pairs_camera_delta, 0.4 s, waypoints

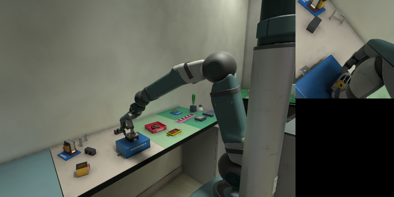R -110 193 810, 6 97 22, -77 -10 63, 22, tips 9 18 125, 16 68 126, 6 43 73. Camera 469, -5 -97 -22

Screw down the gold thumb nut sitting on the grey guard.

position x=+33 y=+0 z=-4 rotation rx=+0.3 ry=+2.1 rz=+0.4 grip=-9 thumb thumb_x=+6 thumb_y=+9 thumb_z=+0 index index_x=+0 index_y=+0 index_z=+0 middle middle_x=+0 middle_y=+0 middle_z=+0
